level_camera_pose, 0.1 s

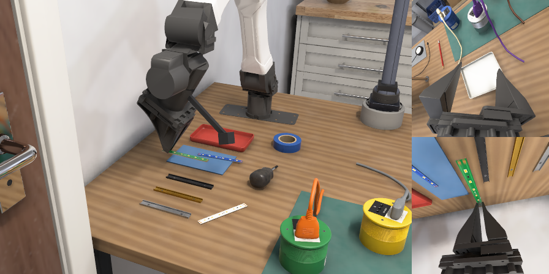R -72 443 808, -45 87 21, -43 -1 -90, 9. L 626 377 670, -34 67 -66, -48 48 73, 75. Camera 1282, 0 46 89, 100 0 0
R482611452455587521457499410009 L656594417466567434452548573075

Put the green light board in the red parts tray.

R487610462456587522457501410005
